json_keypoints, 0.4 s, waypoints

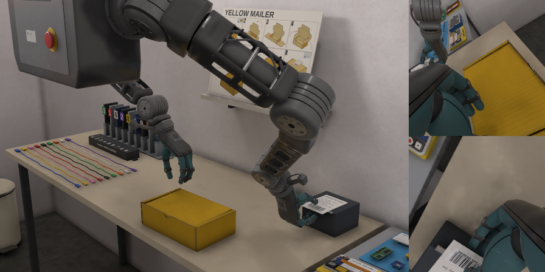R 539 -241 835, 96 -2 -27, -27 2 -96, 25, tips 15 27 125, 24 67 125, 6 67 125, -10 40 66. L 327 99 887, 0 0 -100, -17 99 0, 36, tips 15 -22 124, 24 -72 125, 6 -73 125, -10 -40 66. Base. Camera -525 -1048 1440, 62 73 -29, 76 -65 -1
{"right": {"points": [423.0, -238.2, 866.8, 544.6, -241.6, 856.7, 532.6, -240.8, 813.1], "thumb": [14.9, 26.8, 124.7], "index": [23.7, 66.9, 125.3], "middle": [6.0, 67.1, 125.3], "ring": [-10.1, 40.1, 66.5]}, "left": {"points": [327.5, 98.3, 1006.8, 322.8, 126.3, 886.9, 332.1, 71.1, 886.7], "thumb": [15.1, -21.6, 124.2], "index": [23.6, -72.3, 125.2], "middle": [5.9, -72.9, 125.3], "ring": [-10.0, -40.2, 66.0]}, "base": [0.0, 0.0, 0.000]}

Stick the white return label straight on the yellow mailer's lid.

{"right": {"points": [424.8, -238.3, 867.0, 545.0, -241.5, 851.4, 535.9, -240.9, 818.5], "thumb": [14.9, 33.8, 124.7], "index": [23.7, 61.9, 125.3], "middle": [6.0, 62.1, 125.3], "ring": [-10.1, 40.1, 66.6]}, "left": {"points": [327.3, 98.4, 1006.8, 322.5, 126.4, 886.8, 331.8, 70.9, 886.7], "thumb": [15.2, -21.3, 124.2], "index": [23.6, -72.5, 125.2], "middle": [5.9, -72.8, 125.3], "ring": [-10.0, -40.6, 66.0]}, "base": [0.0, -0.1, 0.000]}
